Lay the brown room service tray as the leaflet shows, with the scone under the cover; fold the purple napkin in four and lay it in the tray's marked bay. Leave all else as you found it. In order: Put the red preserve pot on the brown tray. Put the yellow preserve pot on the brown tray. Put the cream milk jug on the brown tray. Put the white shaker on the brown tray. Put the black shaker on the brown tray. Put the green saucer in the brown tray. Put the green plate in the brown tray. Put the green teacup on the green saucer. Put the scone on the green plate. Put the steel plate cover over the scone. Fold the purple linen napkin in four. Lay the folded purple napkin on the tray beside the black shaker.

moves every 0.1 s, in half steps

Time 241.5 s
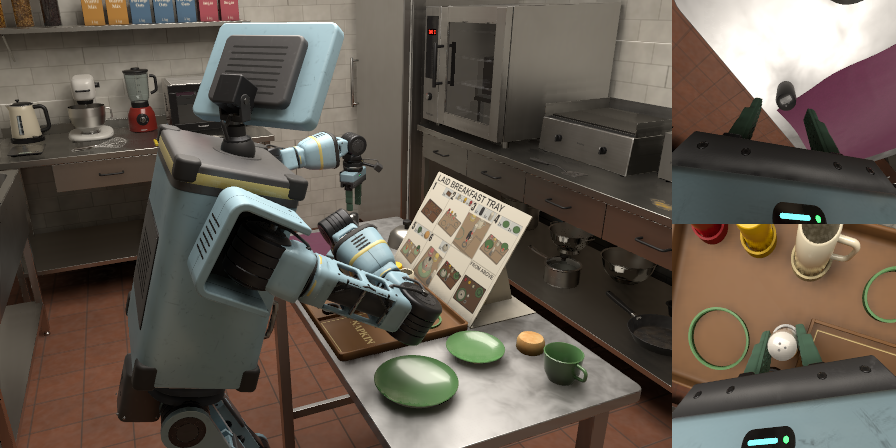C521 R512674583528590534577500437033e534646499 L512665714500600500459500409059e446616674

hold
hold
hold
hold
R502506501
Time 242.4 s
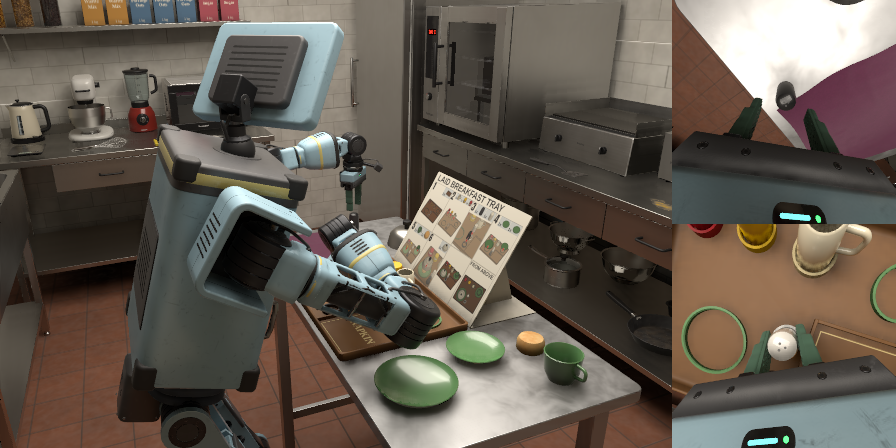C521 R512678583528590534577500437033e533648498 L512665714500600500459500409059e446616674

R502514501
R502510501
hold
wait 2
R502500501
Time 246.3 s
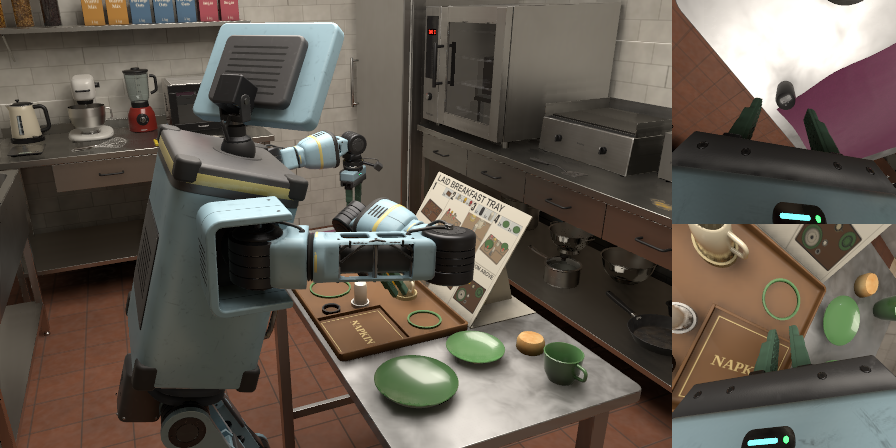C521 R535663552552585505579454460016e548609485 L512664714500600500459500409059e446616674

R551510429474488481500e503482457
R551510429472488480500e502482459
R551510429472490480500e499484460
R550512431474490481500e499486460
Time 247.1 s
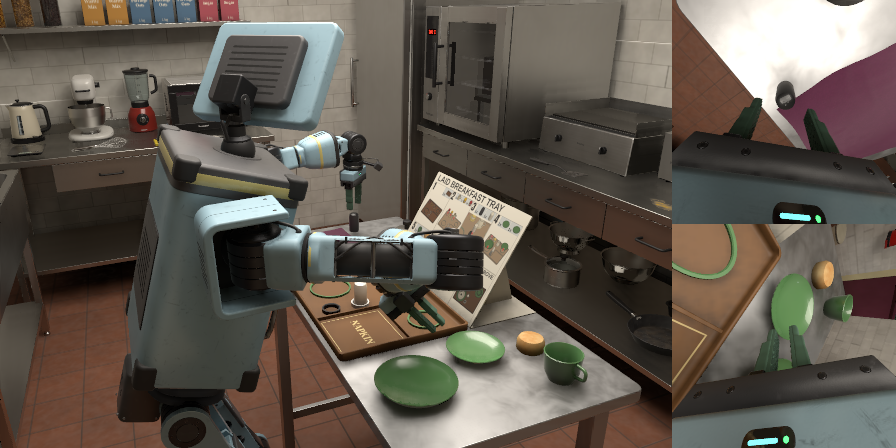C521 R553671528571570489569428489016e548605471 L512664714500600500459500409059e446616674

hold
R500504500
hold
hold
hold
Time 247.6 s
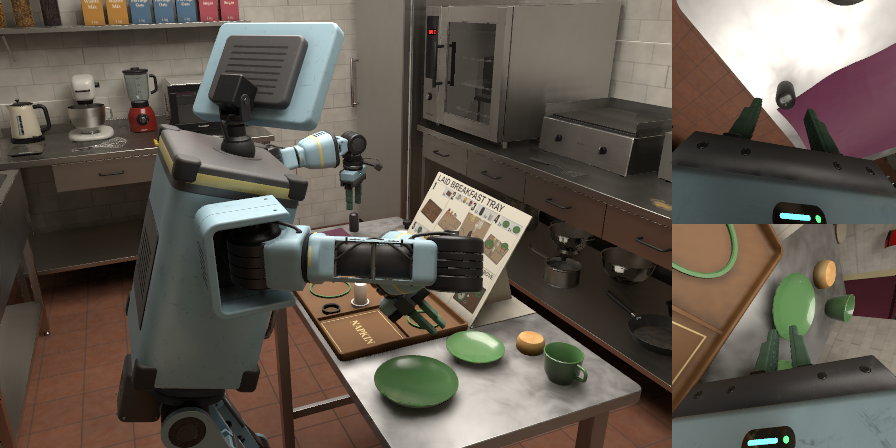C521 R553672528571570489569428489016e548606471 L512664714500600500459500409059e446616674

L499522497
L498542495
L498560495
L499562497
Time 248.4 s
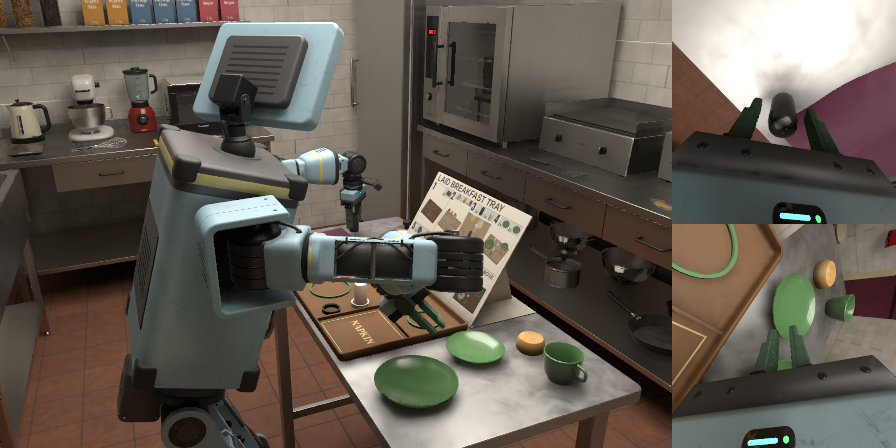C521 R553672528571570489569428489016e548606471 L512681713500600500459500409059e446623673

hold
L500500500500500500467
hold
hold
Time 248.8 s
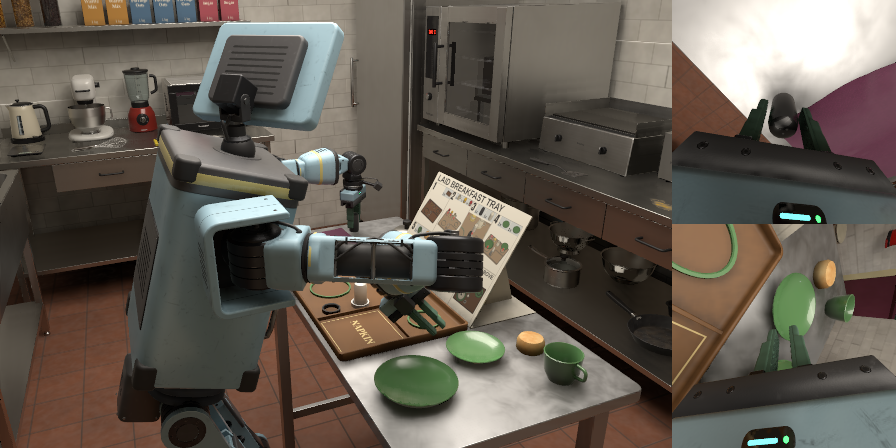C521 R553672528571570489569428489016e548606471 L512681713500600500459500409037e446623673

hold
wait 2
L500496500
L500474496e493484506
L500452487
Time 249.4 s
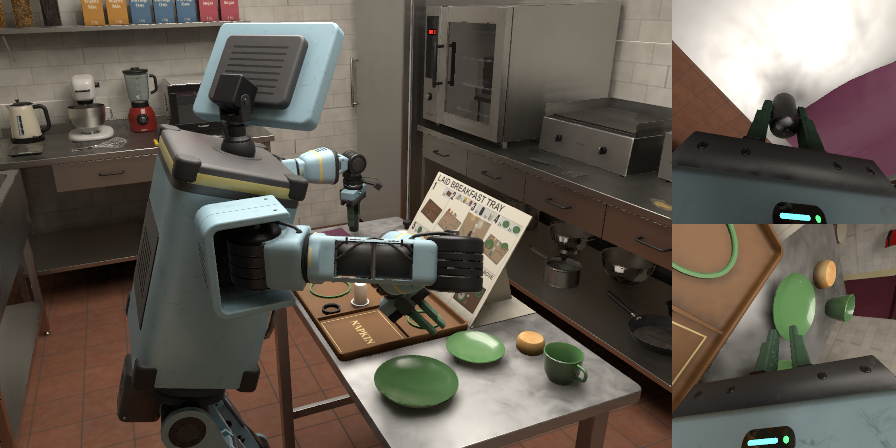C521 R553672528571570489569428489016e548606471 L512679713500600500459500409033e445622673

L495450455
R498500499 L489462422
L485476402
L486490394
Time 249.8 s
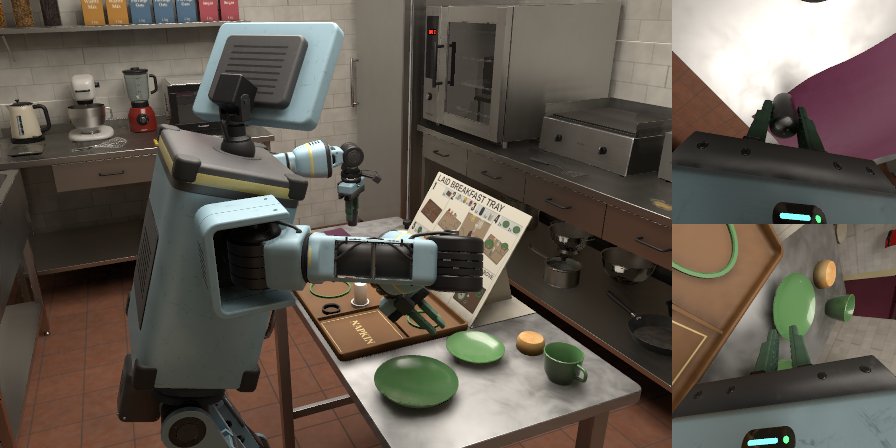C521 R553672528571570489569428489016e548606471 L510670699501600501459501409033e435620676

L487498392
L485498391e473498505
L485498391e481498502
L486498389e491502500
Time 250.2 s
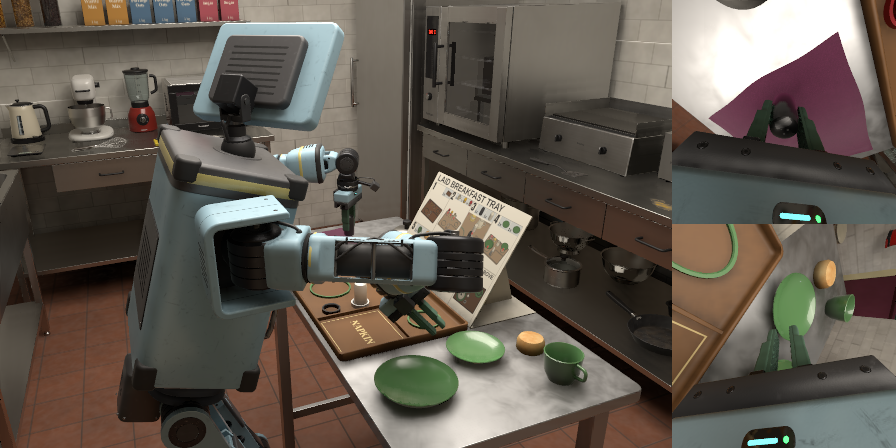C521 R553672528571570489569428489016e548606471 L507670676500600501459501409033e429620677

L487496392
L485500391
L487496392
L487496392
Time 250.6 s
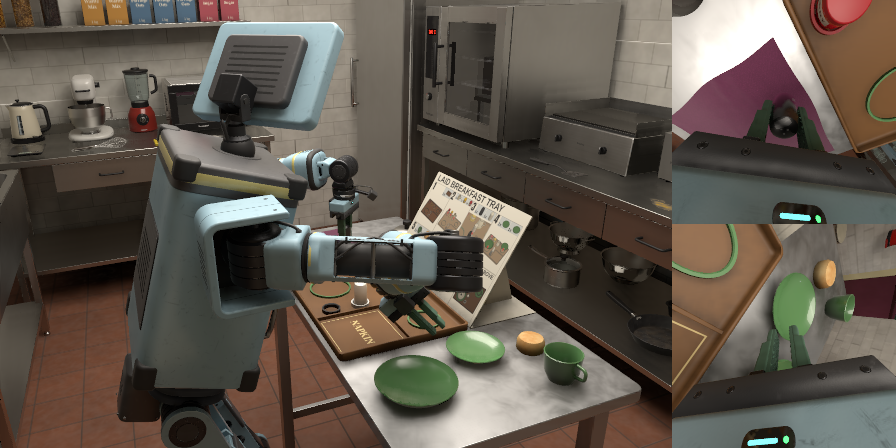C521 R553672528571570489569428489016e548606471 L504669653500600501459501409033e430622677

L485498391497500501500
L485498391
L486496394
L486496394e555518482
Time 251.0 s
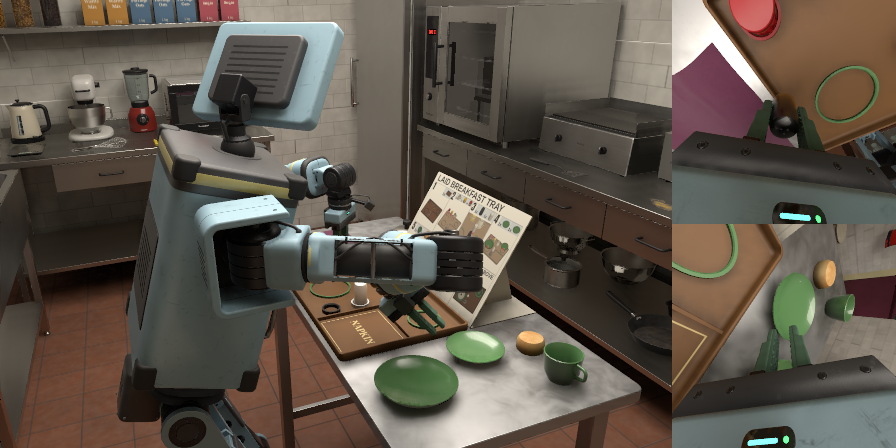C521 R553672528571570489569428489016e548606471 L501669629500600500459500409033e439626674

L486498394e562518476
L486498394e571510472
L486496394e577498468
L486496394e583488464
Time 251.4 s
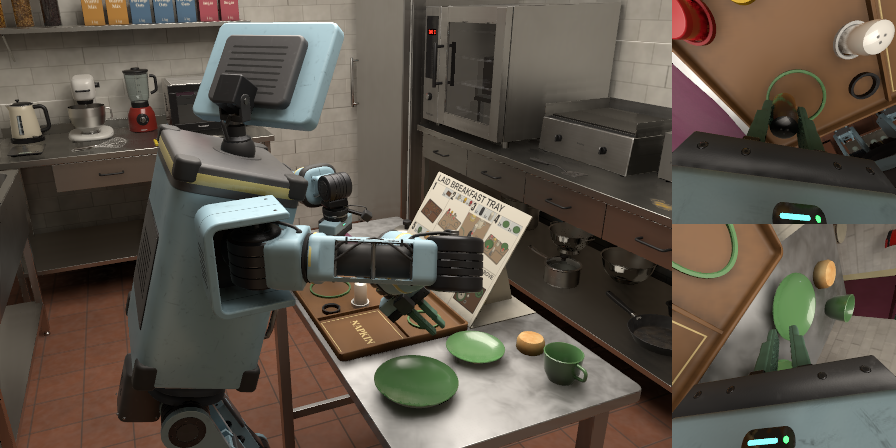C521 R553672528571570489569428489016e548606471 L498668606500600501459501409033e454628668

L486496394e586490454
L486498394e587486446
L485500396e587488437
L486504403e582482435
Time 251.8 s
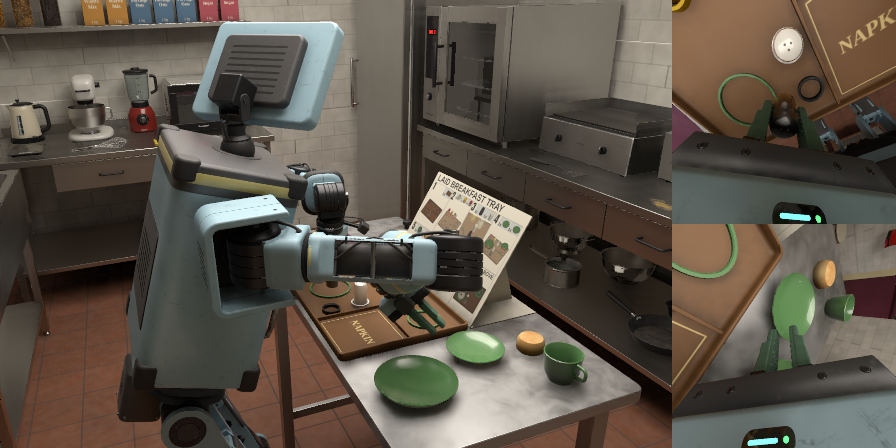C521 R553672528571570489569428489016e548606471 L495668583501600501459501409033e473625656

L491522436e550494455
L497534470e515510478
L498528490
L501510498
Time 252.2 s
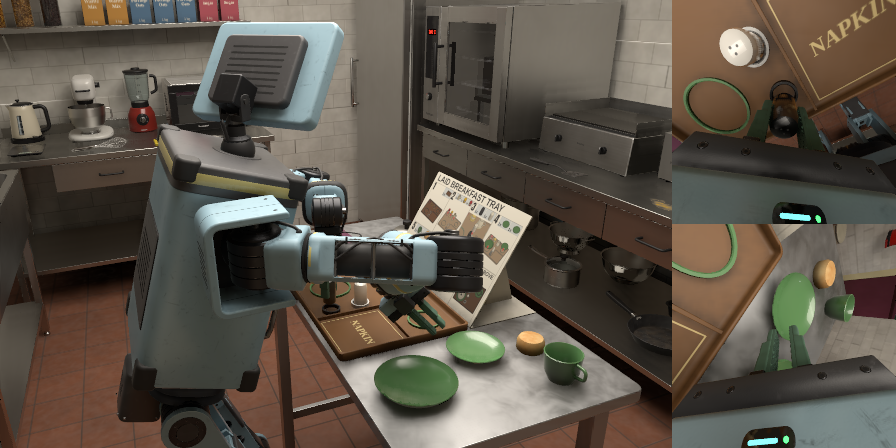C521 R553672528571570489569428489016e548606471 L493673574500600500459500409033e479626649

L500502500
hold
hold
hold
L504506502
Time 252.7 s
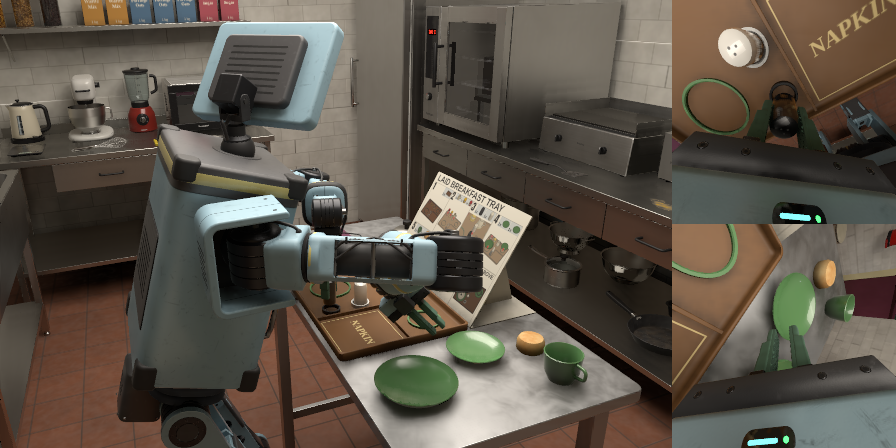C521 R553672528571570489569428489016e548606471 L493674574500600500459500409033e479626650

L508514502
L507522499
L503526499
L500522500
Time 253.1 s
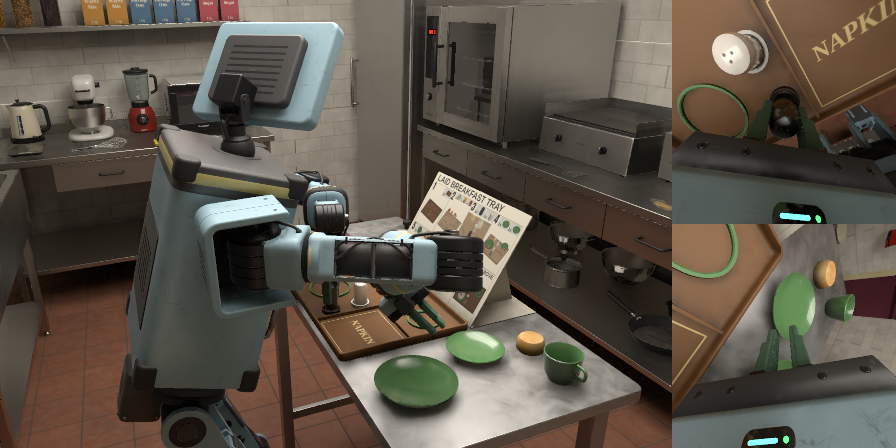C521 R553672528571570489569428489016e548606471 L494678574500600500459500409033e479629649

L500514500
L500508500
hold
L500502500
hold
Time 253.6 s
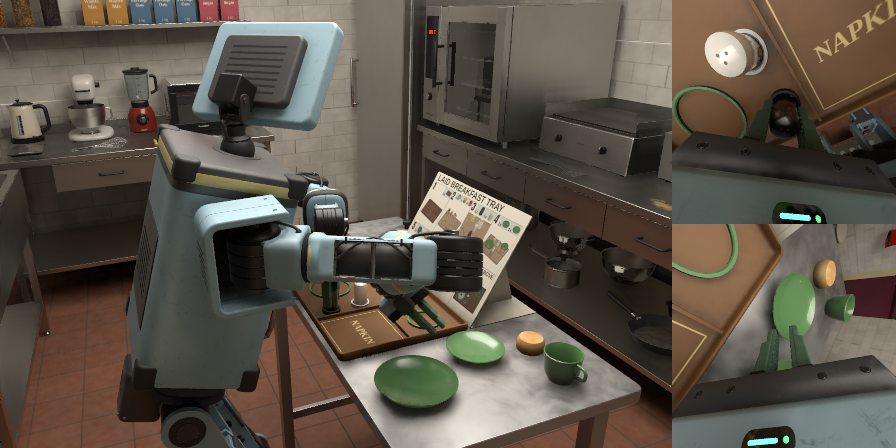C521 R553672528571570489569428489016e548606471 L494680574500600500459501409033e478630649

R502504501 L500502500499500502515
R506518501
R511534501 L500502500
R516536499
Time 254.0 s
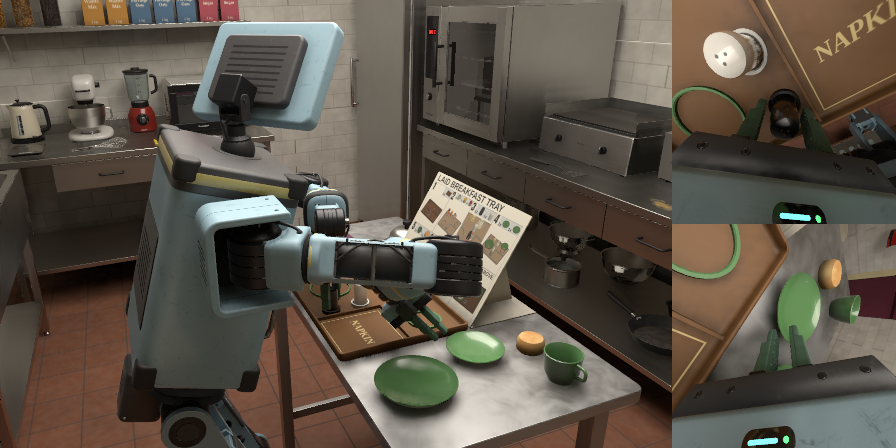C521 R554677529571570489569428489016e548608471 L494680574500600500459500409048e478630649

R520530496 L500496500
R520526494 L500478500
R520522496501500498484e501504498 L500454500
R512514497 L502430501
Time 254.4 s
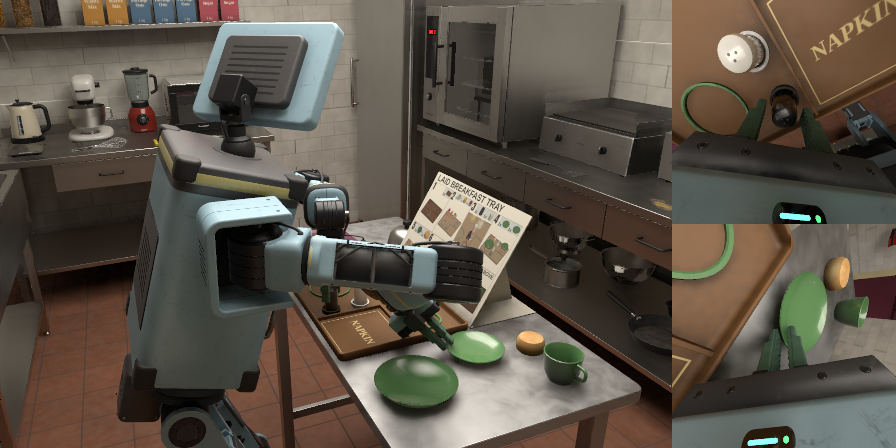C521 R559682528571569489568428488006e548611470 L494673574500600500459500409048e479628649

L503416508501500498500
L511422534499500497500
L519444562498498495500
L525470583496500494500
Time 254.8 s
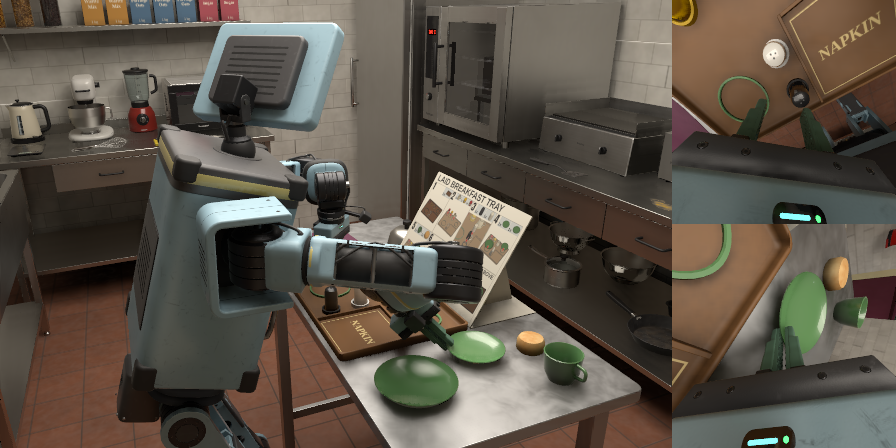C521 R559682528572569489568427488006e548611470 L497658583503600499459500409048e477619655

R499500502499500502500 L527488592497500492500
R502490501498500495500 L529496593497500492500e415486562
R502478501495498487500 L531496594497500492500e417484554
R502464501495498478500 L530496596497500492500
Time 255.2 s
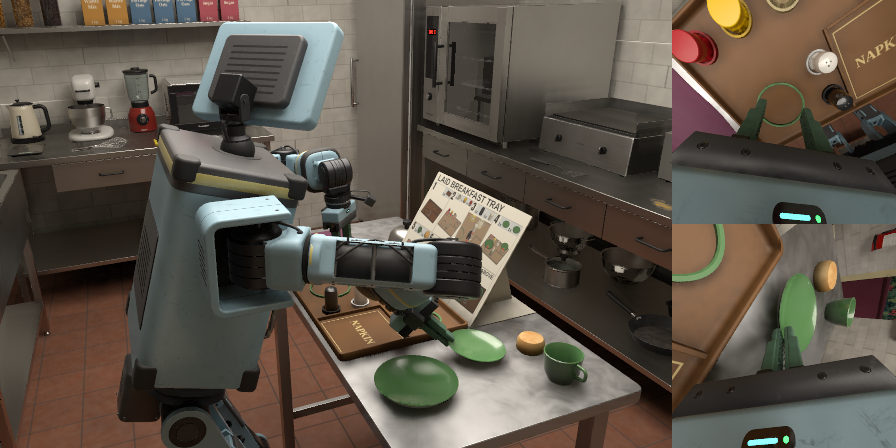C521 R559679528577563488562422490004e548610472 L503657604509600496459500409048e459615669

R500456504496498471500 L528498595497498492500
R490444522496490471500 L529494593497498492500
R473446543497478479500 L528496591497500492500
R462454557500470487500e500474547 L522498575497500492500
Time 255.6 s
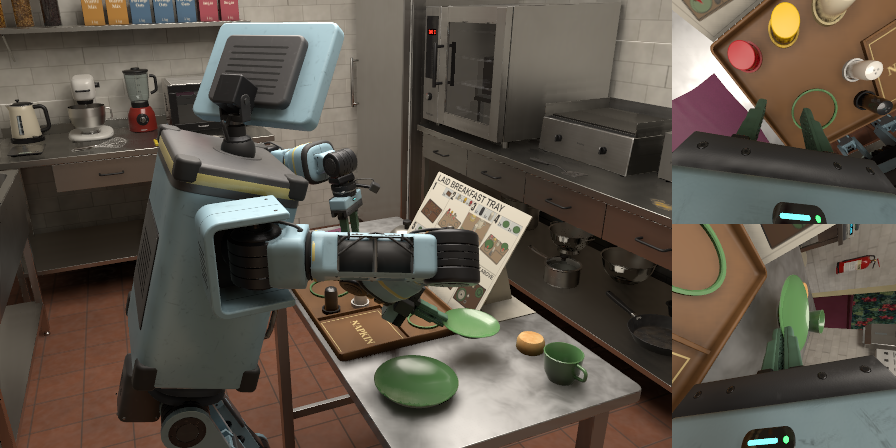C521 R555668534588548496548412498003e548607479 L509656624514599493460500409048e444614675

R454460564501468494500e498472546 L515498552
R450464567500466500500e497474543 L508498526
R450466567500464500500e496474540 L503500508501500498500
R450470567500464500500e495476539
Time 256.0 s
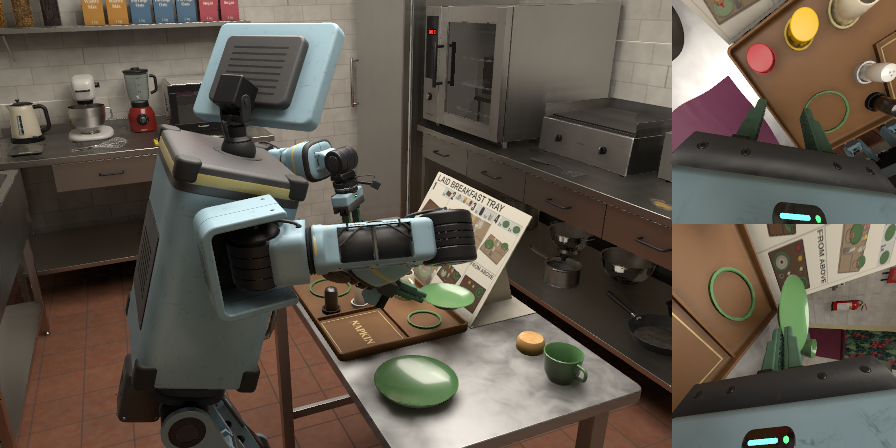C521 R544660548586547519546412510003e548602488 L511656629516598493459500409048e440614677

R454474564501466498500e494478537
R466502544501478498500e494498531
R483526521500490500500
R495526506500496500500
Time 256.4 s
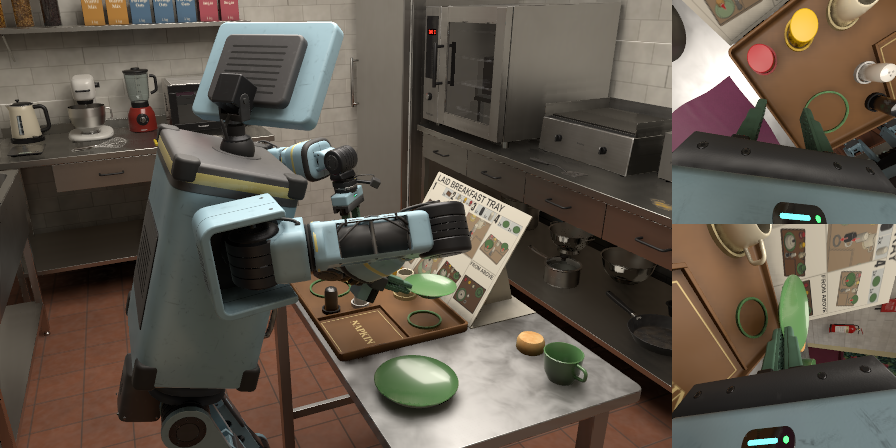C521 R538662556582547531544412516003e547601495 L511656629516598493460500409048e439613677

R499514502
hold
hold
hold
hold
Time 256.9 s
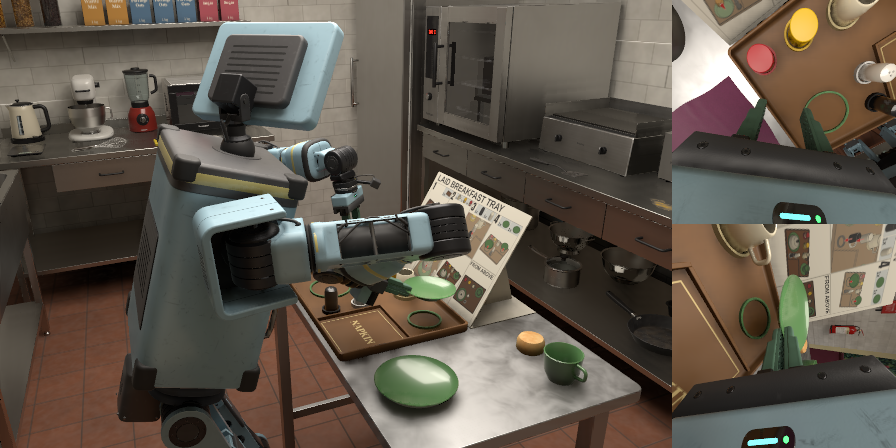C521 R538663556582547531544412517003e547602495 L511656629516598493460500409048e439613676

R497514501
R492530503
R488544506
R490550506502500501500
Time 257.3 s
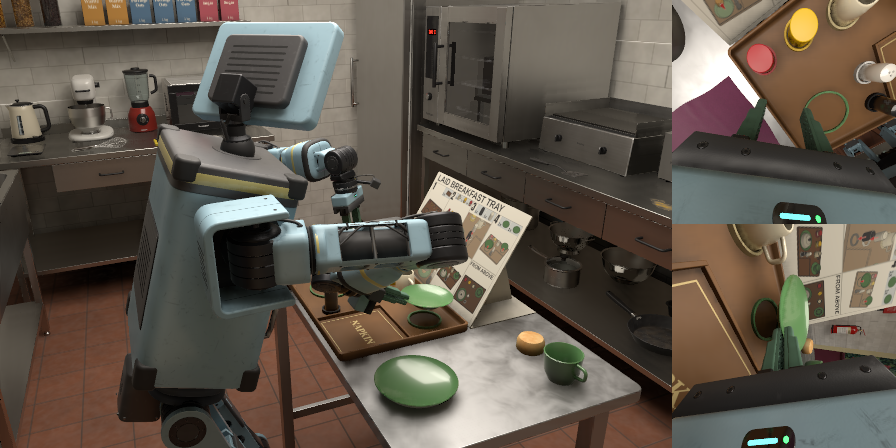C521 R537670557582547531544412516003e546607497 L511656629516598493460500409048e439613676

R494544504e496528514
R498536499e498520510
R500530500e497518507
R500526500
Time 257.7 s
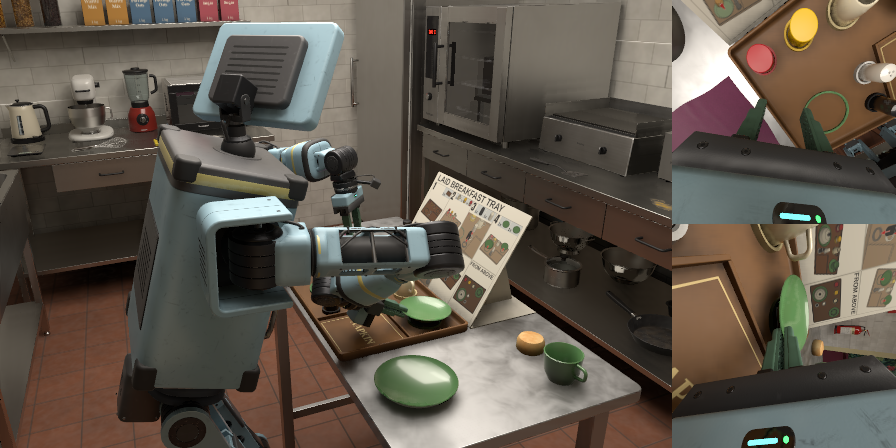C521 R536677557582547532545412516003e545613500 L511656628516598493459500409048e440614677

R500516500
R499516497
hold
hold
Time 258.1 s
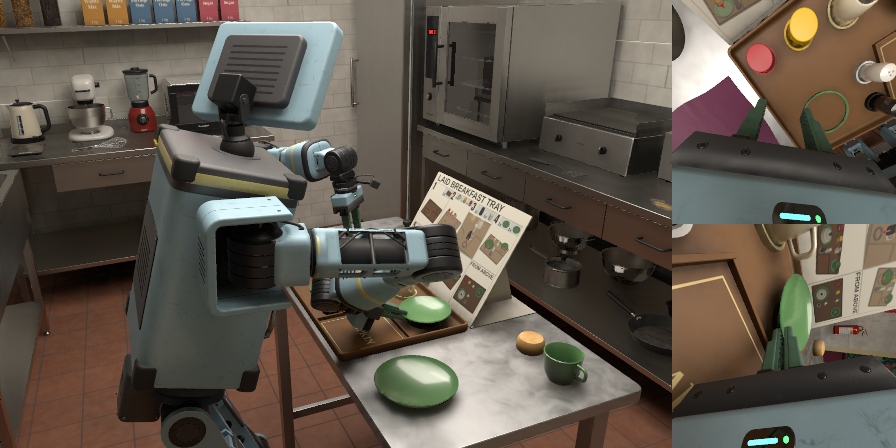C521 R536679557583546532544411514003e545615500 L511656628516598493460500409048e439613676

hold
R502502501496500503510
R504496500
hold
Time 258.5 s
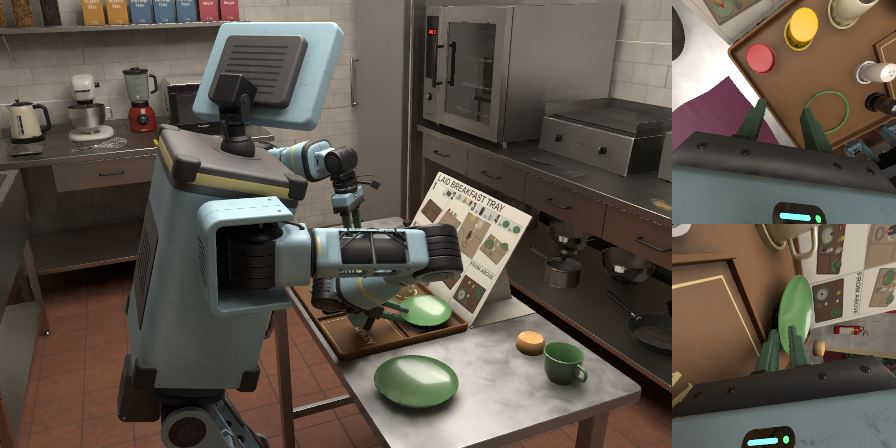C521 R537679557582547532544412515014e545614500 L511656629516598493460500409048e439613676

R502496501
hold
R498498499
R491494496
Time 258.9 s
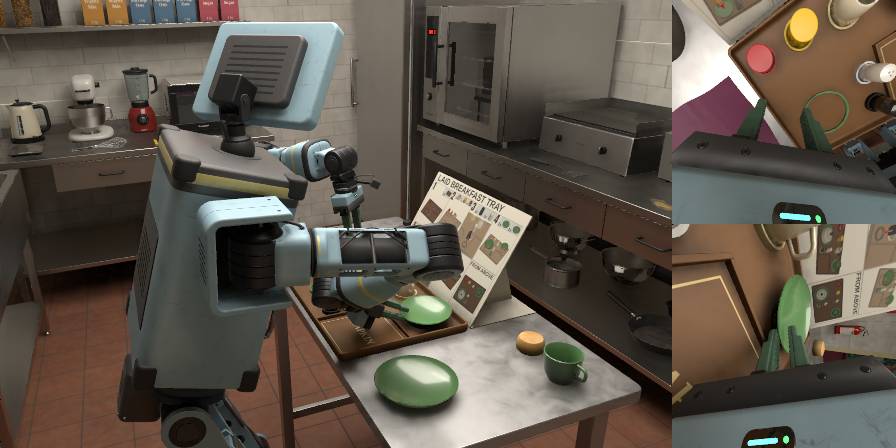C521 R536678557582547532545412516014e545614500 L511656629516598493460500409048e439613676

R485488495
R481486493
R483482494
R488468497
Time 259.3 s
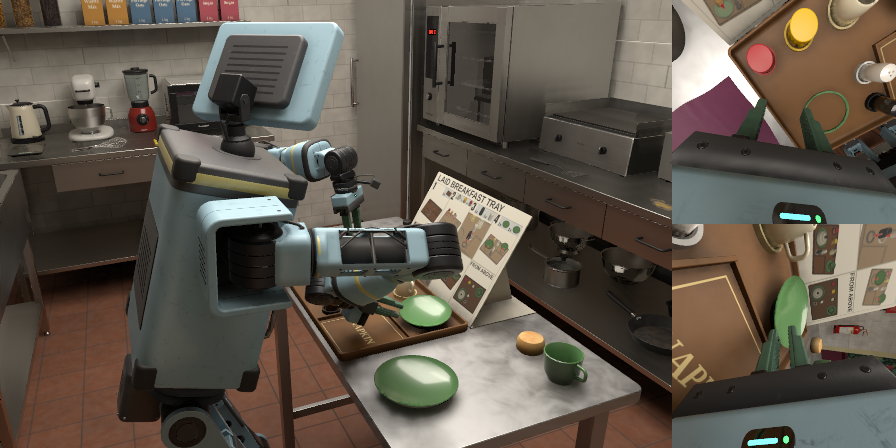C521 R533674556582547532545412516013e545613500 L511656628516598493460500409048e439613676

R499450497499500502540e505462494 L500500496499498502468
R521436492499504506540e513442468 L502502477495496502500
R544432487498510513540e516434439 L508506451490492502500
R568454479497516521540 L512508424485486504500
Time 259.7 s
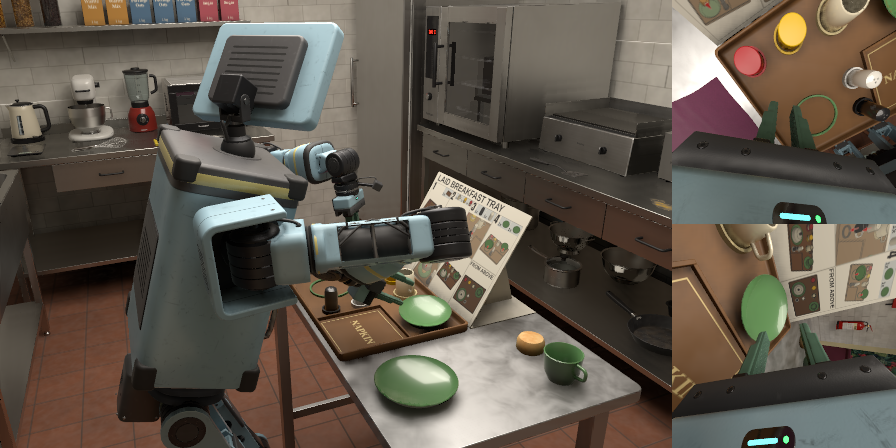C521 R539661554580553527551415515050e547603493 L512657621515598489464495407016e443615676

R584484471496518527540 L515510403482484505500
R591502468496520531540 L515512394480482506500
R591502468497522530530 L515510394480482506500e561520469
R590500470495520529500 L517510395480482506500e560518467
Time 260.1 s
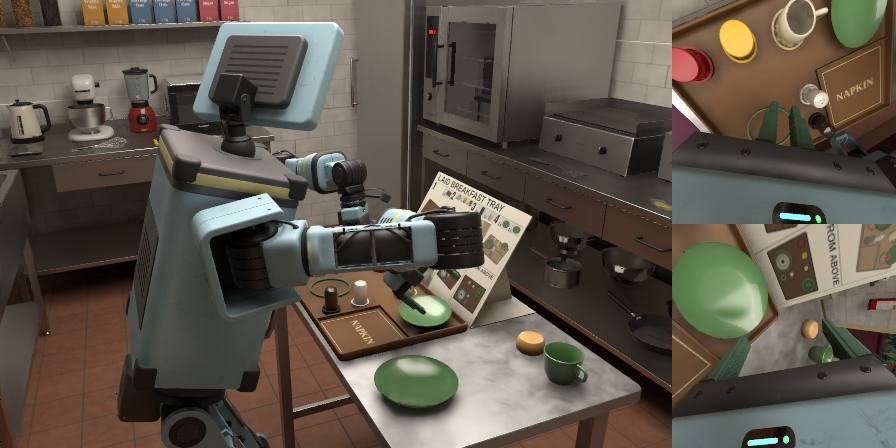C521 R558661547570570513570429508102e548597474 L515659599513596476477480405016e456619670

R588500469495520529500 L516510397480480504500
R584500462497520530500 L515510394480480506500
R582500457500520529500e494490462 L515510394478482505500
R579500451502520529500 L517510395479482503500
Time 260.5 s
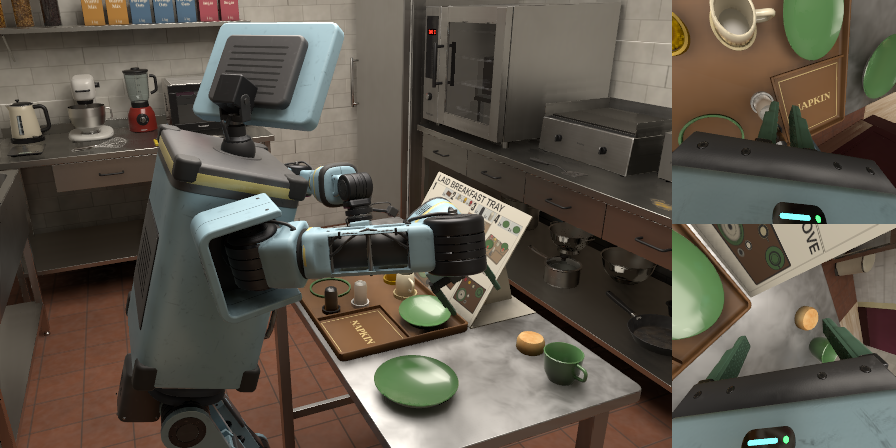C521 R577661539554584502584446498102e547594464 L519662576514592464492465407016e468625660

R572500446502522529500 L517510395480482504500
R566498440502522528500 L517508395480482506500e544528444
R562500434504520529500 L517510395480482506500e541528442
R560500429506520529500 L518508396479480503500
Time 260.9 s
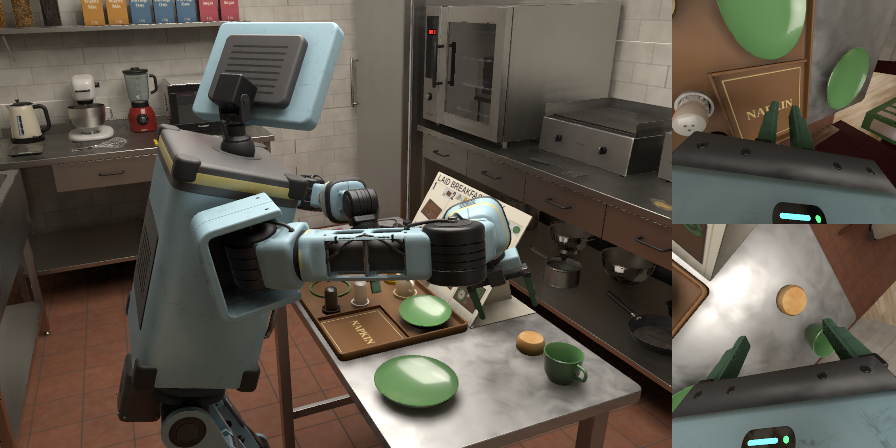C521 R591661526533594497593466483102e545595457 L522664553516587453506451413016e478632648

R557500427507520528500 L516510397478480505500
R555496426507520528500 L518508398480482506500
R555498426507520528500 L518508396480482504500
R554500428507520528500e505508513 L518508398480482504500
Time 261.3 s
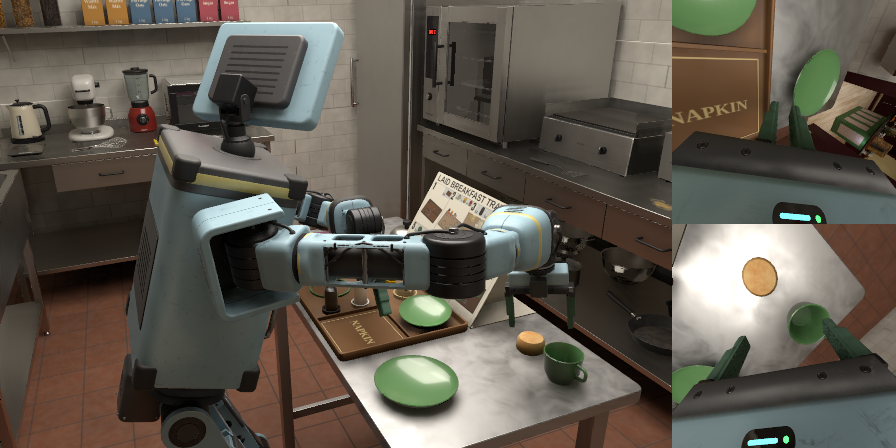C521 R604661510512599498594488468102e545598454 L526666530520579443520439423016e485640633

R552500432506520525500 L516512406480482504500
R538514454503514517500 L510524436486488502500
R518532475500508509500 L504534469493494501500e497524479
R509524491 L502524490
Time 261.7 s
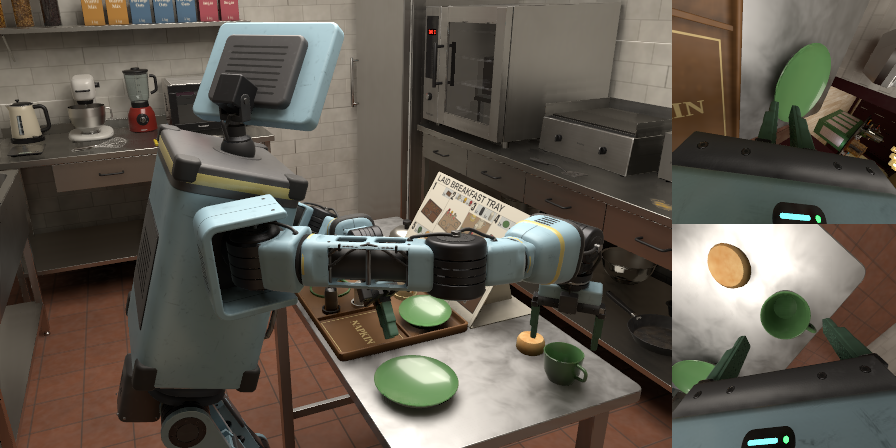C521 R610665502500600500591500459102e546601459 L528671518523575438527434430016e486647622

R504510497500502500500 L503510499
hold
hold
hold
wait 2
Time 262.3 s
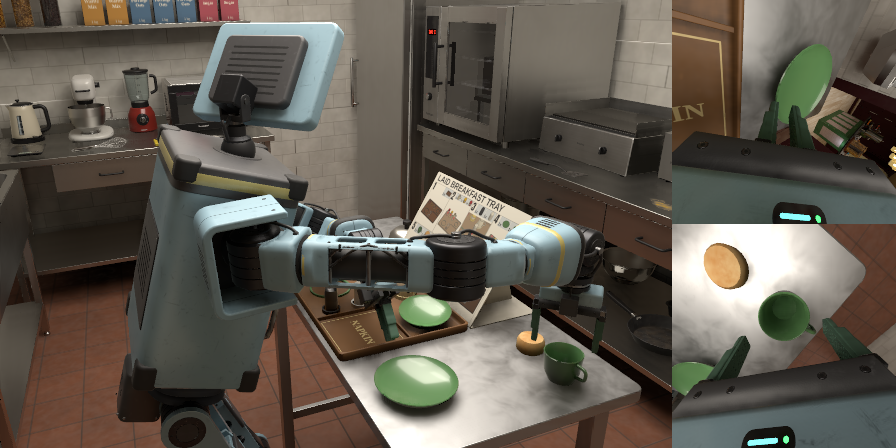C521 R611665502500600500591500459102e546602459 L528672518524575438527433430016e486647622

L504518497
L510534494
L510538489
L508532484
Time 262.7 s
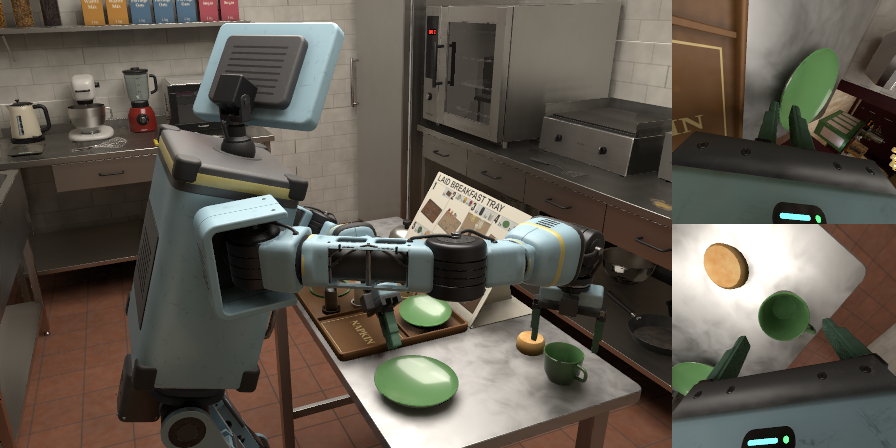C521 R611665502500600500591500459102e546602459 L530677517523575438527433430016e485650620

L507528481
L506524483
L504514491
L502504496
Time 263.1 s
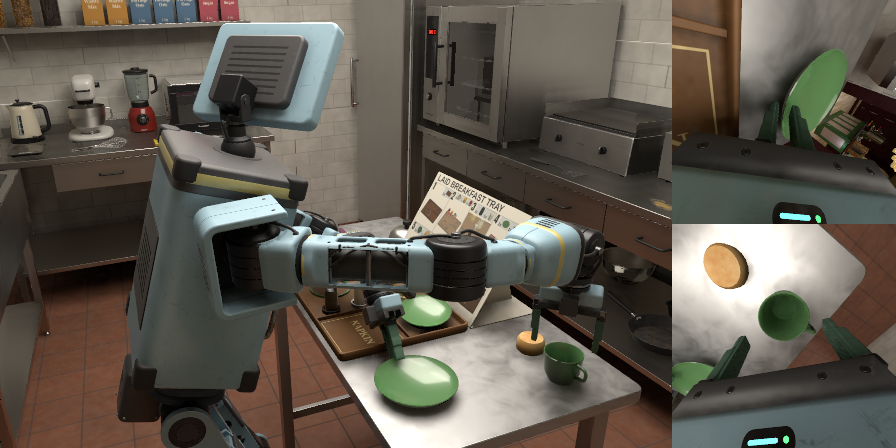C521 R611665501500600500591500459102e546602459 L531682513523575438527433430016e485652617

hold
L500500500500500500484
hold
hold
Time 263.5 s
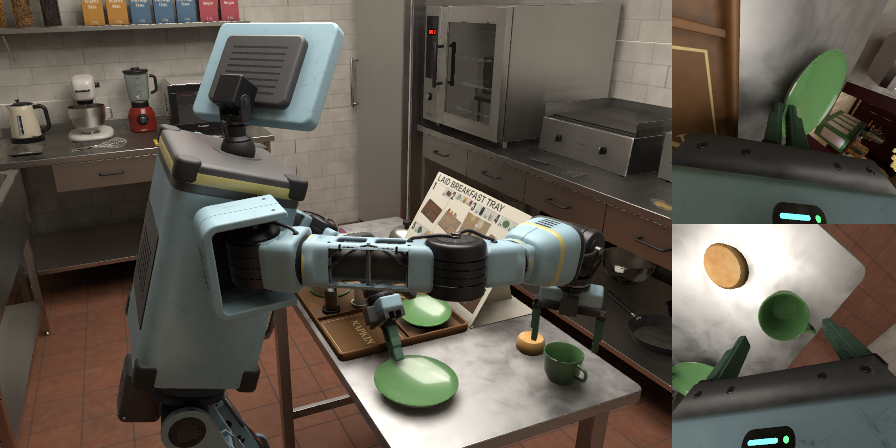C521 R611665501500600500591500459102e546602459 L531682513523574437526433430003e485652617

hold
L501498503
L500478504498500499500
L497454512
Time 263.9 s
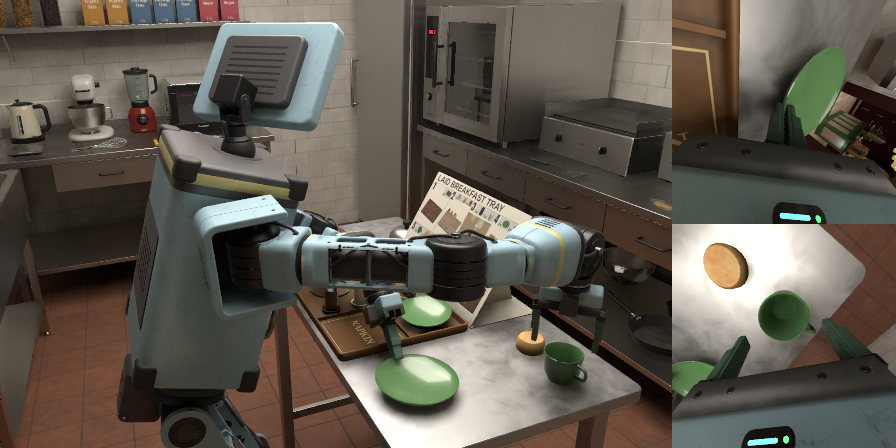C521 R611665501500600500591500459102e546602459 L531681514524575438526434430003e485651617

L491436533496508498500e505470540
L482436562496514498500e495466566
R500500500 L478446585496518500500e481470582
L473460594496520500500e470476586
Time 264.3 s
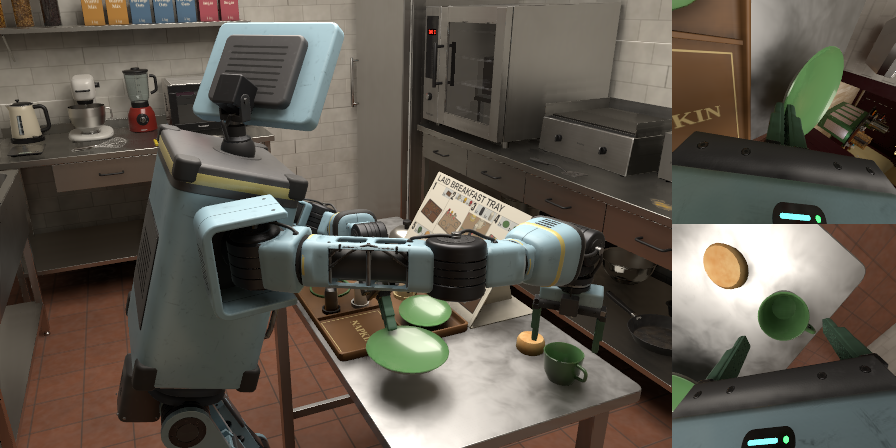C521 R611665501500600500591500459102e546602459 L527668526518574435520433429003e484645629

L472466595498520499500
L472466595498520499500
L474466596498520499500
L473470598498520499500
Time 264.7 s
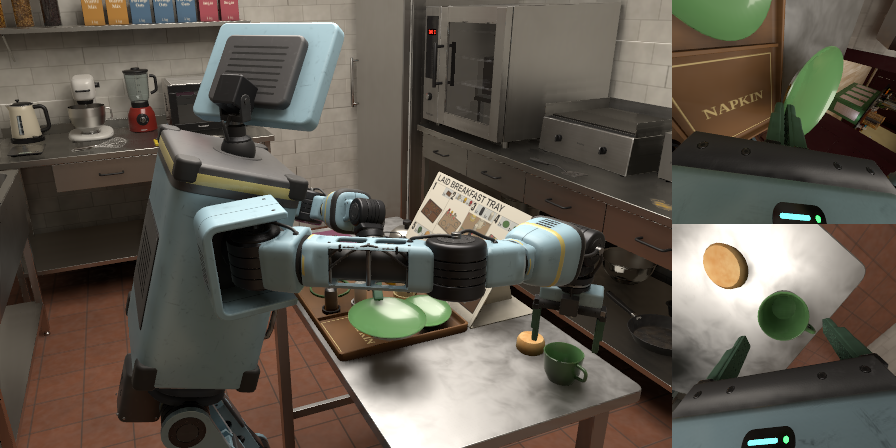C521 R611665501500600500591500459102e546602459 L522661546507574433509432427003e476640646

L473472600498520499500
L473476600498520499500
L472482602498520499500
L472486602498522499500
